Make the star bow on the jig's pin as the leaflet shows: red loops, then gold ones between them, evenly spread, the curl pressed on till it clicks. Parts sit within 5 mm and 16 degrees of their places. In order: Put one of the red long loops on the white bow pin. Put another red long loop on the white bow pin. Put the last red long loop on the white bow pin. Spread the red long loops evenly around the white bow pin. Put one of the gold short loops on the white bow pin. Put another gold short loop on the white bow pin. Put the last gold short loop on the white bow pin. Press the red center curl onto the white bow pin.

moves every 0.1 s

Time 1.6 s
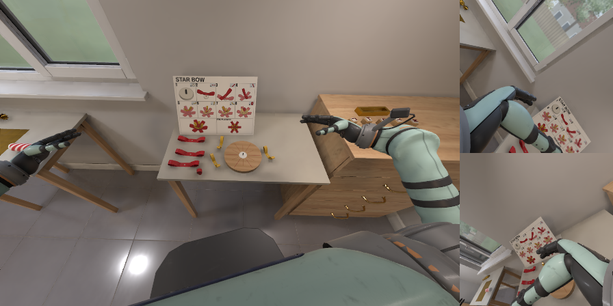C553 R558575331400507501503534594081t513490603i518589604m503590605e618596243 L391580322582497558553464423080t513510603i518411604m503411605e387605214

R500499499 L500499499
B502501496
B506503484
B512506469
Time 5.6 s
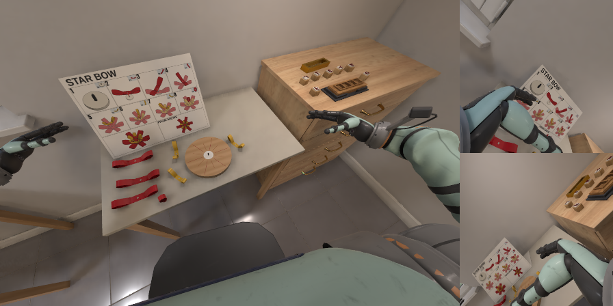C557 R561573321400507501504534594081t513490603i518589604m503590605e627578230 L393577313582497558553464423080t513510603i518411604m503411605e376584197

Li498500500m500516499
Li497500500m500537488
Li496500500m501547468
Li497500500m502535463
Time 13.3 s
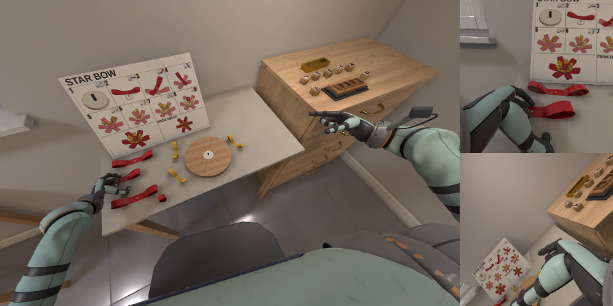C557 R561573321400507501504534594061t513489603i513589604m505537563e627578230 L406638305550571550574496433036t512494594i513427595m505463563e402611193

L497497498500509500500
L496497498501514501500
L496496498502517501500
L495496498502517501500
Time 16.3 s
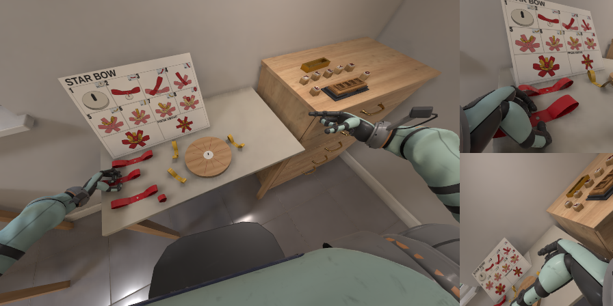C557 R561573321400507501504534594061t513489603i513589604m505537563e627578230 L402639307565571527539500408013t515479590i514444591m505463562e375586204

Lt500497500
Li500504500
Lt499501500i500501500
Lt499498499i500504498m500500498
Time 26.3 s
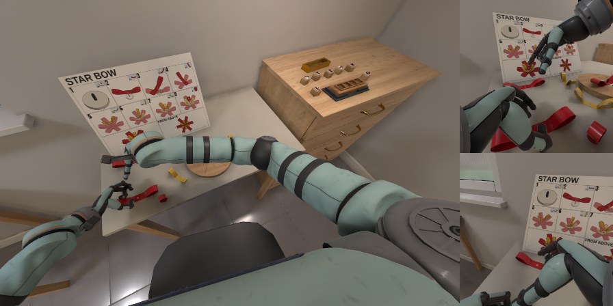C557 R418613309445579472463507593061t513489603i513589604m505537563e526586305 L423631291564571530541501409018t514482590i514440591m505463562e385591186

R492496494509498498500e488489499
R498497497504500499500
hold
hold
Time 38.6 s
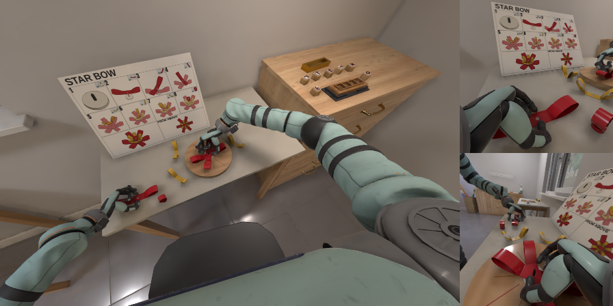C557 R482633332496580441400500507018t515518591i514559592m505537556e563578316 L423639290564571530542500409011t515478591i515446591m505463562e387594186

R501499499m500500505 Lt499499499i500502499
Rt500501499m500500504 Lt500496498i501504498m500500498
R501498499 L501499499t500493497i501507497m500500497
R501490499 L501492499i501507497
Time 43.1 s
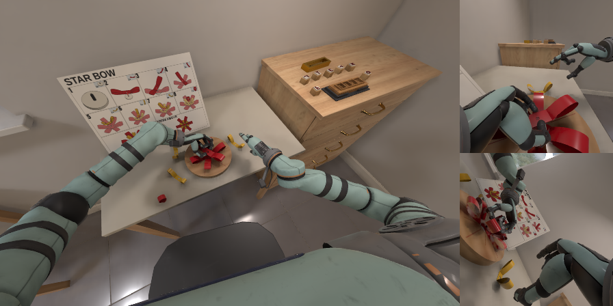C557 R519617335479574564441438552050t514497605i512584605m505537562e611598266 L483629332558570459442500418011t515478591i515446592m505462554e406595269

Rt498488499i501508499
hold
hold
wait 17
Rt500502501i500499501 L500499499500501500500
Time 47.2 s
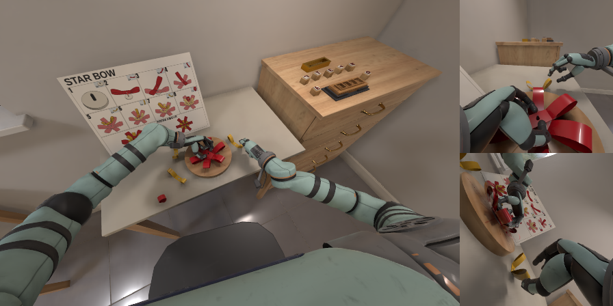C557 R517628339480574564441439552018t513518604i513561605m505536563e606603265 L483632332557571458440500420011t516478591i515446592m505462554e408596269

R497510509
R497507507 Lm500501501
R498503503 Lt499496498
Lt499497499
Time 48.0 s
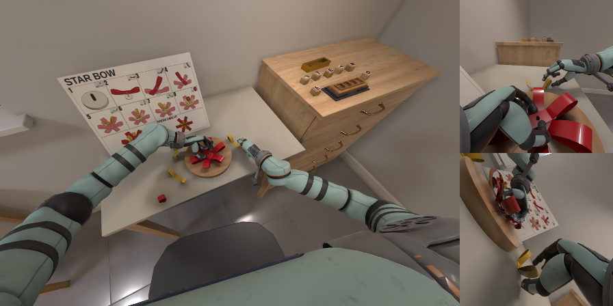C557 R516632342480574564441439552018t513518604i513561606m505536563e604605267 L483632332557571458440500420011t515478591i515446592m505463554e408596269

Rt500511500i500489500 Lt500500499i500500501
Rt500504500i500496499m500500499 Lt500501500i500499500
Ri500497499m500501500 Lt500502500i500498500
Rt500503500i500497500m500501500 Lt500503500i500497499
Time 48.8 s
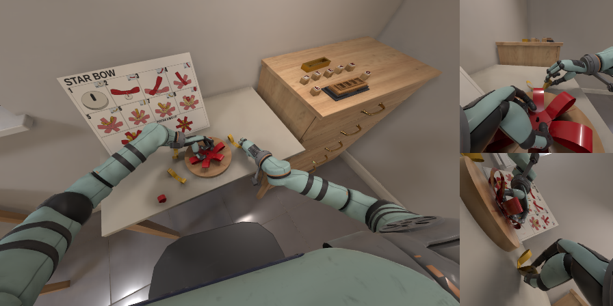C557 R516632342480574564441439552004t513527605i513551606m505536563e604605267 L483632332557571458440500420018t516482591i514440592m505463557e407596269

Rt500504499i501494498m500500497 Lm500500505
R499494499t500505499 L499495499t497503499m500500504
R499486500i500496499m500500497 L499485499t496503500m500500503
R497476499500498500500 L497477498499499500500t498501500
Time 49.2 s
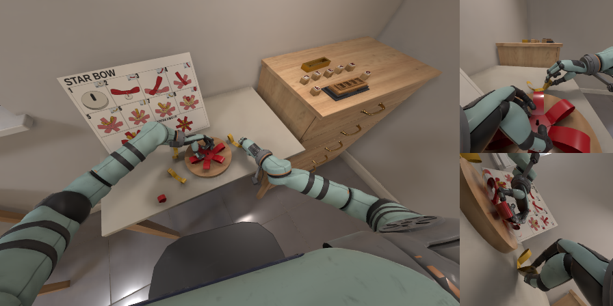C557 R516629342480574564441439552004t513527604i513550605m505537559e605604268 L483629332557571458441500420021t513485590i514439592m505464562e407595269

R493466498500496500500 L494473496498496501500t501498500
R486464497501492500500 L490477494496491501500t502497500
R477470496501487500500e501476533 L486487492493487501500
R474478497500484500500e500474534 L483495490492485501500
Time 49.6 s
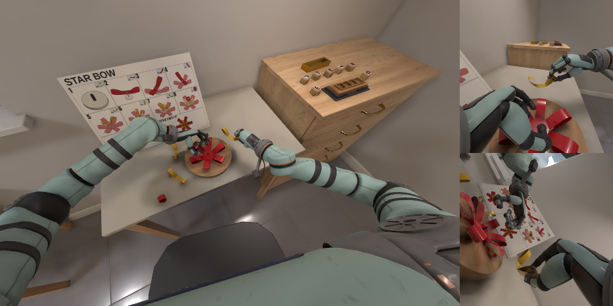C557 R510616341472574561435438544003t513527604i513550605m505537558e607595278 L479621330561569461452493413018t514483590i514439592m505464563e398590267

R479486498500482500500 L481496491492484501500
R485491498499482500500 L482496491491484501500
R489494498499482500500 L483497490491485501500
R491496499500482500500 L483497490492485501500
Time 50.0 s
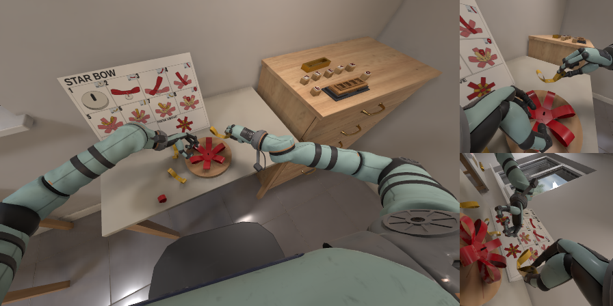C557 R502612340457574551425439526003t513527604i513550605m505537558e608584289 L471620326568566468475481405018t514482590i514439592m505464563e389586260

R492497500500482500500 L483496490492484502500
R493498500500482500500 L483496490491484502500
R493499500500482500500 L483496491491484501500
R493499500499482500500 L483496491492485501500
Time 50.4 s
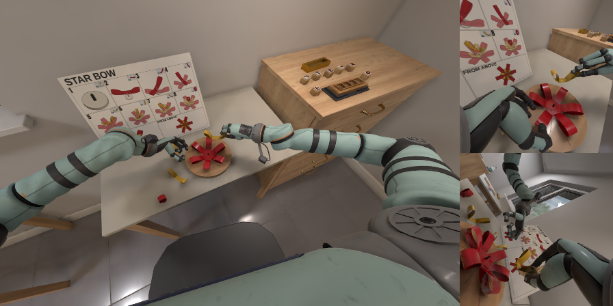C557 R498611340445574538421439504003t513527604i513550605m505537558e606574297 L463619323573564478499468405018t514482590i514439592m505464563e382582254

R494499500499482500500 L483496490492485502500
R495500500500482500500 L483497490491484502500
R494500499500482500500 L483497491491484501500
R494500499500482500500 L483496491491484501500
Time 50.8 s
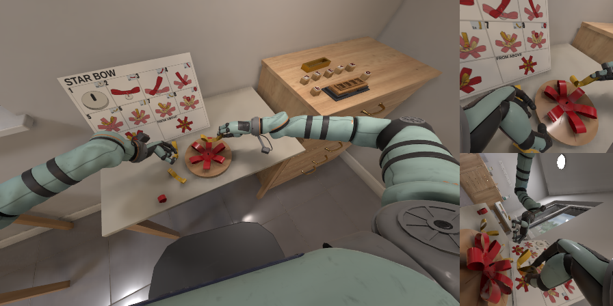C557 R495612340436574522423438483003t513527604i513550605m505537558e601567305 L456618319576564488523456413018t514482590i514439592m505464563e377577249

R494500500500482500500 L483496490492484502500
R494500500500482499500 L484496490492485502500
R494500500499483499500 L484496491491485502500
R494501500499483500500 L484496491491484502500
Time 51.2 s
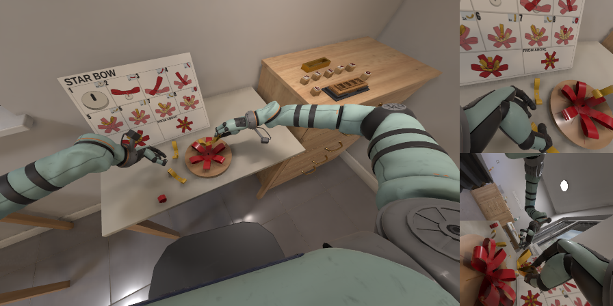C557 R492613340433574503430439463003t513527604i513550605m505537558e592564311 L448616316576565498544447428018t514482590i514439592m505464563e373572245

R494501500500482500500 L483496490492484502500
R494502500500482500500 L484496490492485502500
R493504499500483499500t502504499 L485498491492485501500
R493505499500483499500 L488502493493488501500
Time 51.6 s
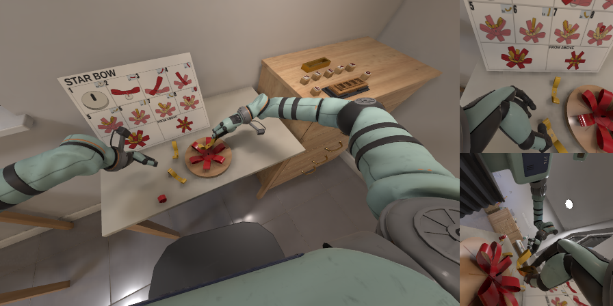C557 R490614340434574487442438447003t513527604i513550605m505537558e579565317 L442615313574567507559441445018t514482590i514439592m505464563e371567243

R494508499500484500500 L492506495495493501500
R496511499500488500500 L496507497498496501500
R498513499500493500500 L499503498
R499511499
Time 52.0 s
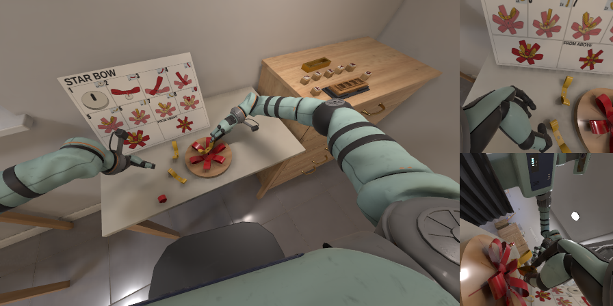C557 R488620339438574473454438436003t514527604i513550605m505537558e566569319 L438618311572568511565439455018t514482590i514439592m505464563e371567242

hold
R501500498
hold
Rt499505499
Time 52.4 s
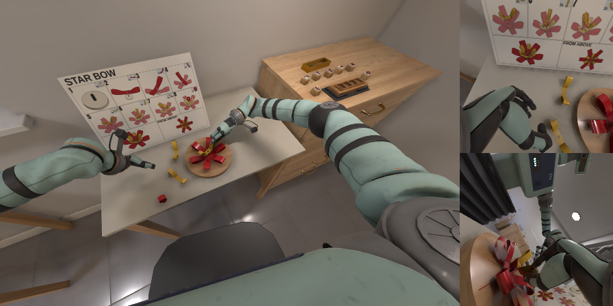C557 R488621339438574473455438436003t514527604i513550605m505537558e564570319 L438618311572568511565439455018t514482590i514439592m505464563e371567242

hold
hold
R501498499 L502499499
hold
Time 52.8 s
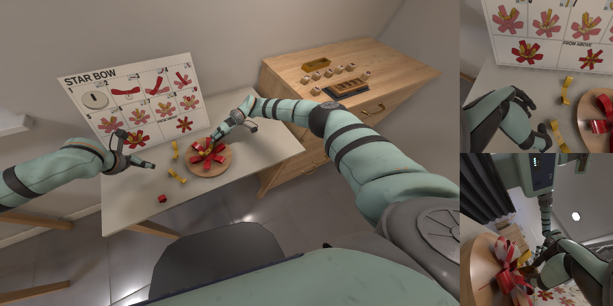C557 R488621339438574473454438436003t513527605i513550605m505537558e565570319 L438618311572568511565439455018t514482590i514439592m505464563e371567242

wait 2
Lt500500501i500499501
Lt501504507i499493508
Lt501514513i498483513
Lt501523512i499478510
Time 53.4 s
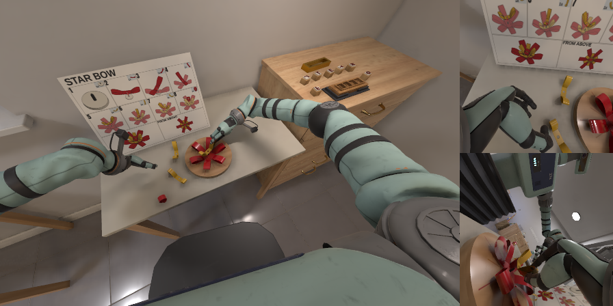C557 R488621339438574473454438436003t513528605i513550605m505537558e565570319 L439619311572568511565439455027t515487598i512430601m505464563e371567242

Lt501524505i501483504
Lt498515500
Li501496499
hold
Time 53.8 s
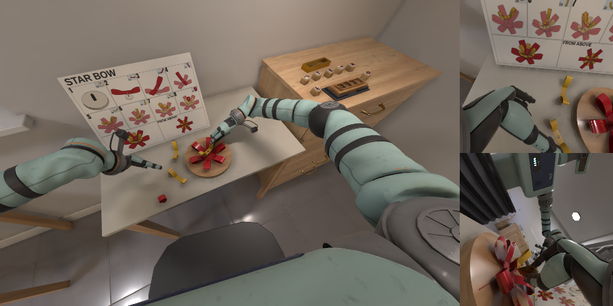C557 R488621339438574473454438436003t513528605i513550605m505537558e565570319 L439619311572568511565439455059t513510603i513413605m505464563e371567242

hold
hold
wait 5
R501498497502500499500 L501500499t500496501i500501500
R501499496502501498500 L501501500t500489501i500507500
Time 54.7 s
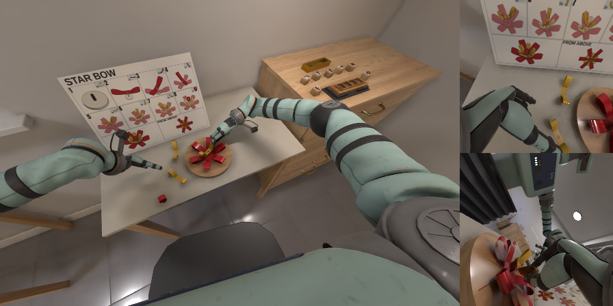C557 R488621339439575474454440435003t513528605i513550605m505537558e565569319 L439619311572568511565439455055t513508604i513416606m505464563e371567242

R501501497501501498500 L501501499t500485501i500511500
R501502498 L501502499t500488500i500509499
R500503499 L502502499t500489500i500510500
R500504499501500500500 L502501499t500488500i500512500
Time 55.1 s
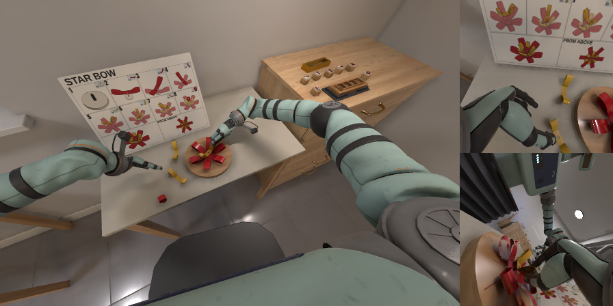C557 R488623339440576475452441435003t513528605i513550605m505537558e566569319 L439620311572568511565439455033t513492605i513430606m505464563e371568242

R501505499 L501501499t500496500i500506500
R501505498 L501502500499500500500t500496500i500503500m500500498
R500502498 L502502500t500501500i500502500m500499500
L502501499t500497500i500505500
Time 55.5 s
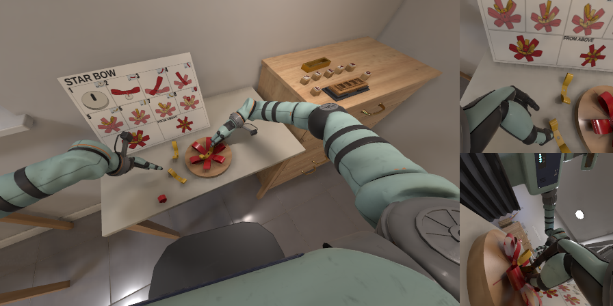C557 R488625338440576475452441435003t513528605i513550605m505537558e565571318 L439622311572568510565438456025t513487605i513435606m505463562e372569243

L501501499t500496500m500500501
L501502499t500495500
L501502499t500498500i500502500
L502502499t500496499i500505499m500500498
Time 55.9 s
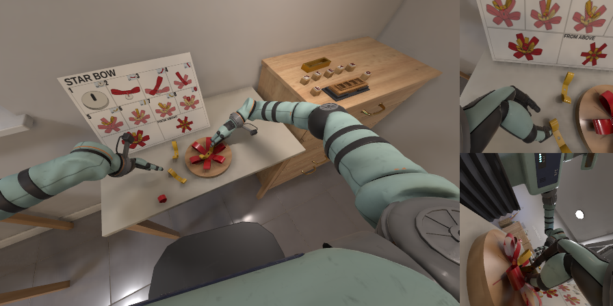C557 R488625338440576475452441435003t513528605i513550605m505537558e565571318 L440623311572568510565438455019t513483605i513440605m505463563e372570243

L502503499t499499500i499500500m500500499
L503504500m500500501
L506506500m500500501
L509509500i500499500
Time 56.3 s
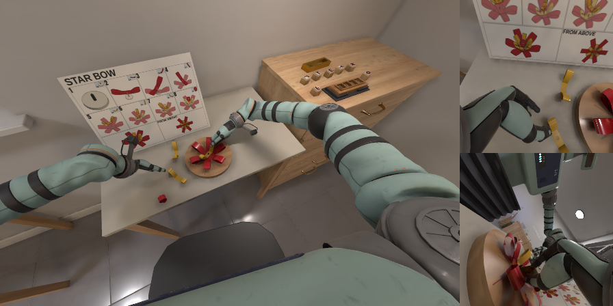C557 R488625338440576475452441435003t513528605i513550605m505537558e565571318 L442626312572568510565438456018t512483605i513439605m505463562e373572243

L512511501
L514511501
L512509501
L509507501
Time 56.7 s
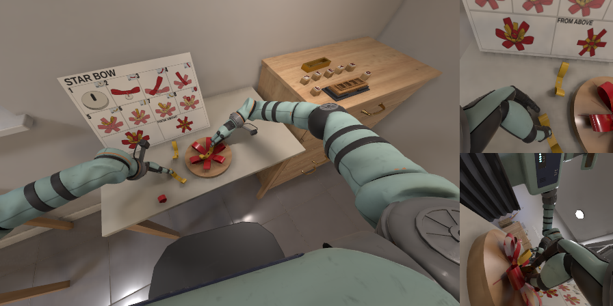C557 R488625338440576475452441435003t513528605i513550605m505537558e565571318 L447631312572568510565438456019t512483605i513439605m505463562e376578246

L505503500
hold
hold
Rt501504499i500497499 Lt500496500i500503500
Rt500501500i500499500 Lt500490500i500509500
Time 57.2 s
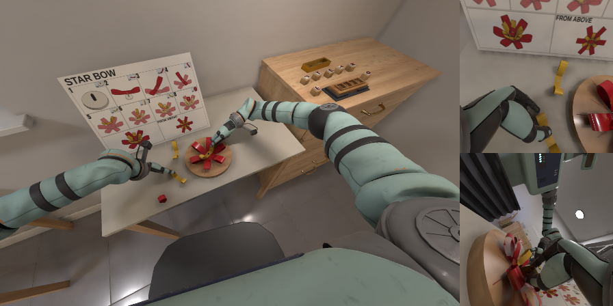C557 R488625338440576475452441435003t513527605i513550605m505537558e565571318 L447632313572568510565438456017t512482605i513440605m505463562e377579247

Rt500499500i500501500 Lt500497500i500504500
Rt500499500i500501500 Lt501495499i501505499m500500498
Rt500498500i500502500 Lt500496500i500504500m499500500
Rt500497500i500503500 Li500504500m500500501
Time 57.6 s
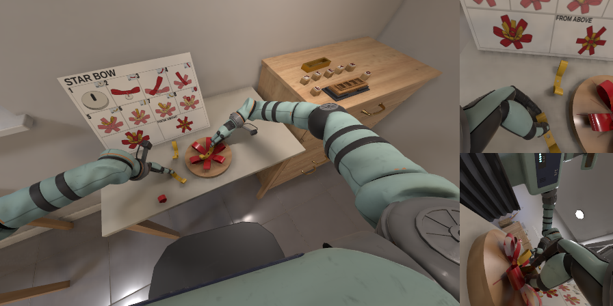C557 R488625338440576475452441435006t513526605i513552606m505537558e565571318 L447632313572568510565438456007t513475604i513447605m505463561e377579247

Rt500494500i500506500m500500501 Lt500496500i500504500m500500501
Rt500496500m500500502 L501499499t500496499i500504499
Rm500499503 Lt500496499i500504499m500500498
Lt500495499i500505499m500500497
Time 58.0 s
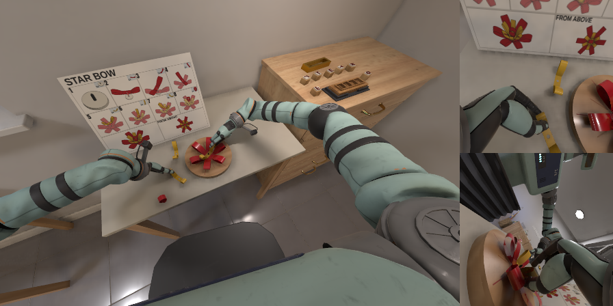C557 R488625338440576475452441435013t513521605i513557606m505536560e565571318 L447632313572568510565438456003t513472605i513449605m505463562e377579247

R501497499m500500502 L500497499
R505491500 L500490499i501504499m500500497
R509484502m500501501 L501481500
R512478504 L506473504500502500500t501497499i501503499
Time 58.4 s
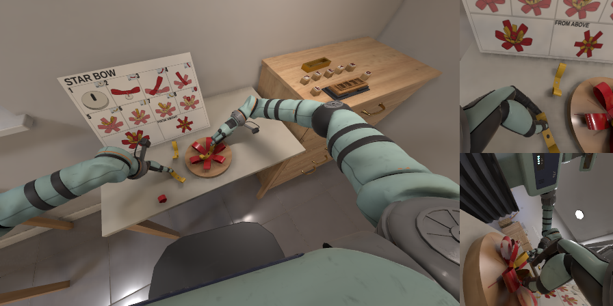C557 R489623339440576475452441435013t513521605i513558606m505536561e567569318 L447629313572568510565438456003t512472605i513450606m505463559e376577247

R516476506501499501500m500500501 L513469511500506500500
R521481512504497504500 L523476521500512500500
R523488517508494506500 L531485529500516500500t500496499
R522493519510493507500 L534489533500517500500i500504499
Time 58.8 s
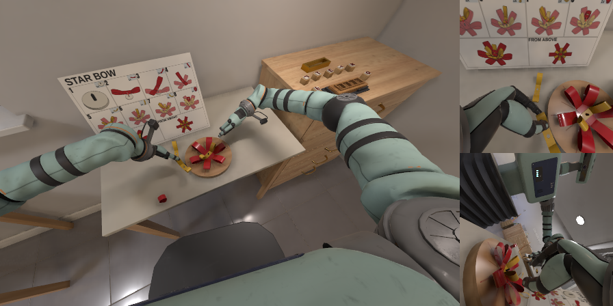C557 R498614345437575478458444429013t513521605i513558606m505536562e571564319 L457618321573568498557438446003t513472605i514450605m505463558e382573260

R520496517509493507500 L535489532501518500500
R515497512507495506500 L535489532501518500500
R510497507505497504500 L533491530501517499500
R505498502503498502500 L528500525501514499500
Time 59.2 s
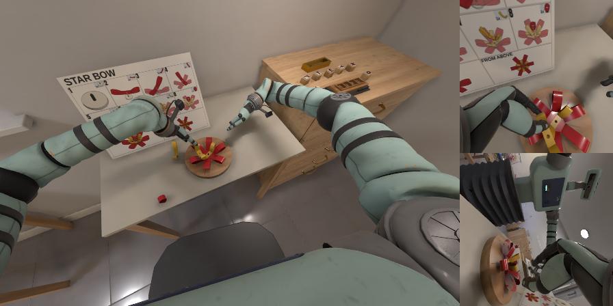C558 R505613351432571481469449420013t513521605i513558606m505536562e567564319 L472615335570568478539438432003t513472605i513450605m505463558e396573276

L520510518501510500500
L510516509
L503516502
L500509499501500500500
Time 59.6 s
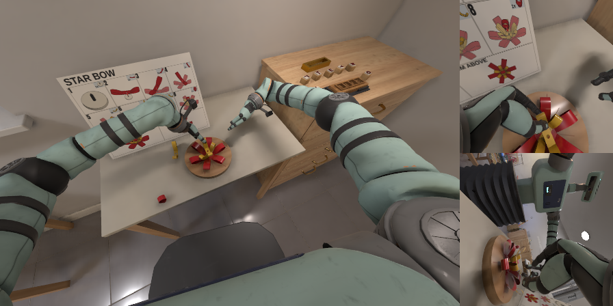C558 R505613352432571481470449419013t513521605i513558606m505536562e566564319 L477620340568568472533438429003t513472605i513450605m505463558e404576280

hold
hold
hold
hold
L499499498
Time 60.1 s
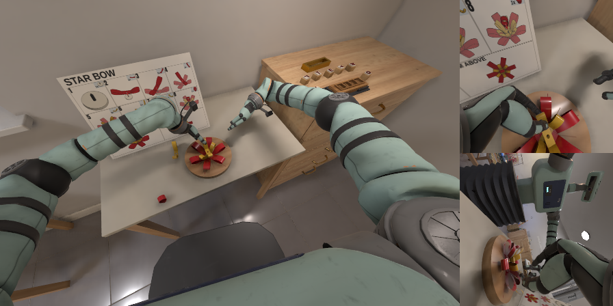C557 R505613352432571481470449419013t513521605i513558606m505536562e567564319 L477622340568568472533438428003t513472605i513450605m505463558e404577280

R499498497
R499497496
hold
hold
hold
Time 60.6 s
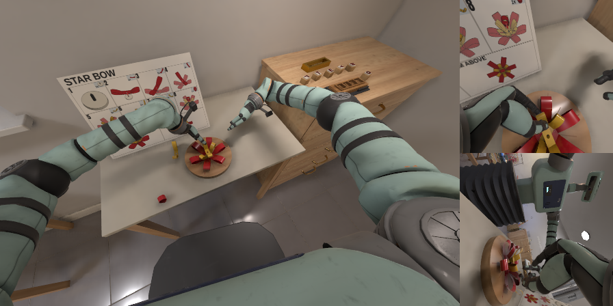C557 R505613351432571481470449419013t513521605i513558606m505536562e567564319 L477622340568568472533438428003t513472605i513450605m505463558e404577279

L499499499501498501500
L499500498502497502500
L500501498
L500503499500499501500
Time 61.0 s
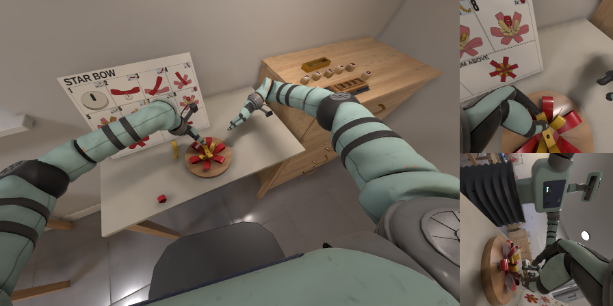C557 R505613351432571481470449419013t513521605i513558606m505536562e567564319 L477622340567570475536440428003t513472605i513450605m505463558e404577279

L500505499
L500505498e504508498
L500503498e503507498
hold
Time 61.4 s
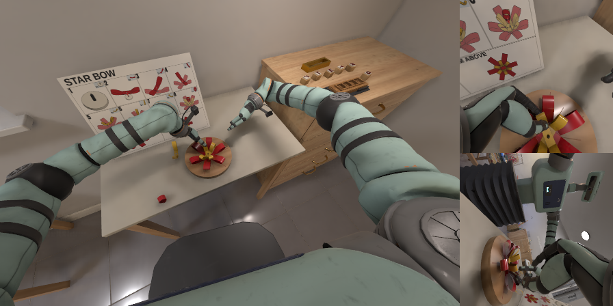C557 R505613351432571481470449419013t513521605i513558606m505536562e567564319 L477625340567570475537440429003t513472605i513450605m505463558e405579279

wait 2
Rt500497500i499503500 Lt500498499i500502499
Lt501500500i500501500
Ri500502500 Lt500501500i500499500
L500498499t500502500i500498500
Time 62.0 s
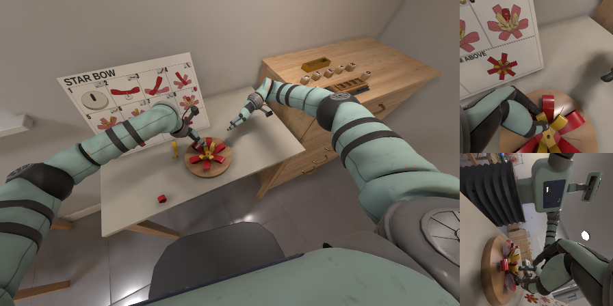C557 R505613351432571481470449419017t512518605i513560606m505536562e567564319 L477625339567570475537440429005t513474605i513449606m505463558e405579279

Lt500502500i500497500
Lt500503500i500497500
Lt500505500i500494500m500500502
Lt500504500
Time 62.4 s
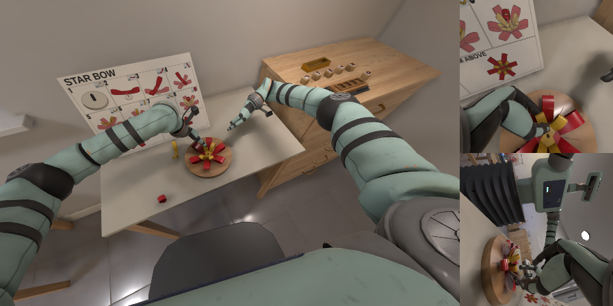C557 R505613351432571481470449419018t512518605i513560606m505536562e567564319 L477625340567570475537440429011t513478605i513444605m505463559e405579279

hold
Lm500500502
L497494500
L492487502m500500502
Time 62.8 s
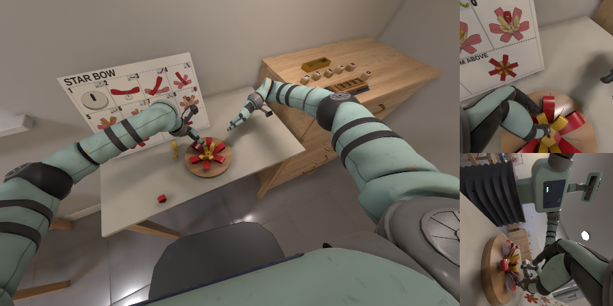C557 R505613351432571481470449419018t512518605i513560606m505536562e567564319 L476623340567570476537440429014t512479605i513442605m505464561e404578279

L487481502501501500500
L483476501502502500500
L484479496503506500500
L487488487505511501500
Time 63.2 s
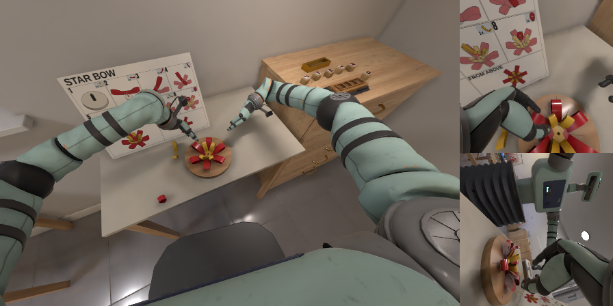C557 R505613351432571481470449419018t512518605i513560606m505536562e567564319 L470616340565571475534443425014t512479605i513442605m505464562e399574277

L490495481507515501500
L491497480508516501500
R497499496502499498500 L491498480508516501500
R493499494504498497500 L491499479507515500500
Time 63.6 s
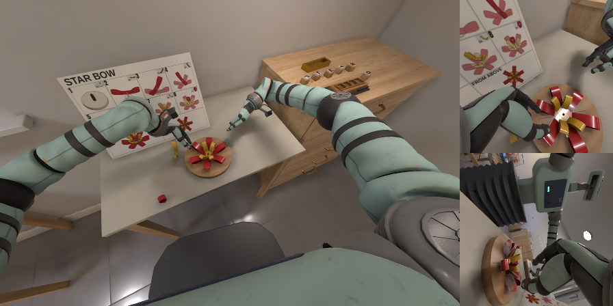C557 R504613351433572482470452418018t512518605i513560606m505536562e567564319 L465615331557576469513454412014t512479605i513442605m505463562e392575271

R488498490507497496500 L492499479507515500500
R482498486511496493500 L492498479507516501500
R479499484513495492500 L492498480507516501500
R477499483514494491500 L491499479507516501500
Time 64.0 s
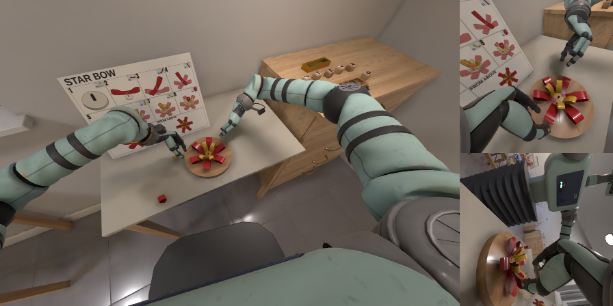C557 R497614346441580489471466410018t512518605i513560606m505536562e569559320 L462615323549580465494463407014t512479605i513442605m505463562e386577263

R477499483514494491500 L491499479508516501500
R477499483514495491500 L492498479508515500500
R477499482514495491500 L492498479507515500500
R477499482514494492500 L492499479507516501500
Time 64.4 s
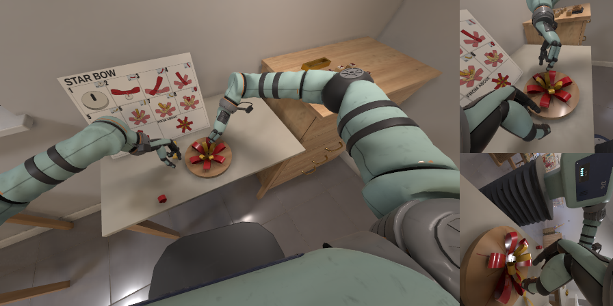C557 R487615340454588503476491403018t512518605i513560606m505536562e565551322 L457615314540585465472475407014t512479605i513442605m505463562e381578255

R477500483514494492500 L492499479507516501500
R477499483514494491500 L492498480507515501500
R477500483514494491500e471479500 L492498480508515501500
R477500482514495491500e467479499 L493498479508516501500
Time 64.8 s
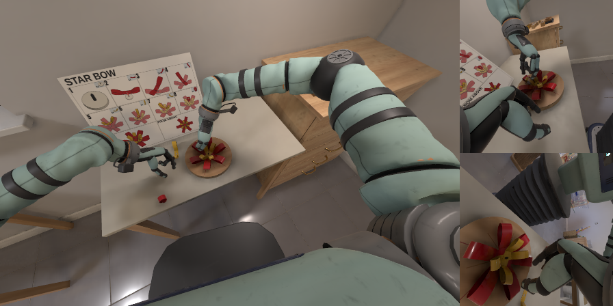C557 R475616332466592521487517402018t512518605i513560606m505536562e555543323 L453615304529590468448487415014t512479605i513442605m505463562e376577247

R477500482514495491500e465483497 L492499478507516501500
R478500483514494491500 L492499479507515501500
R478500483514494491500 L493499479507515501500e495500482
R478501482515494491500 L493499478507516501500e495500482
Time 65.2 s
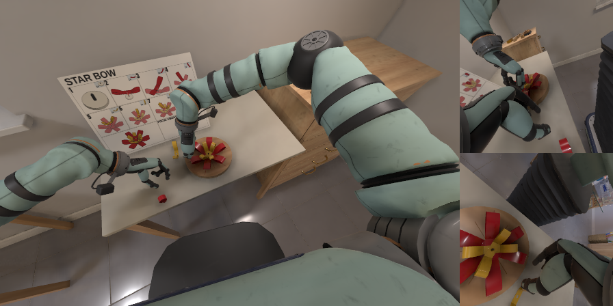C557 R466617326475590536498536407018t512518605i513560606m505536562e539535320 L449615296521594473432494427014t512479605i513442605m505463562e373576239

R478500482515494491500 L492502479507516501500
R478501483514495491500 L493508481507514501500
R478504485513495492500 L495513486505511501500
R478509488513495492500 L499516493
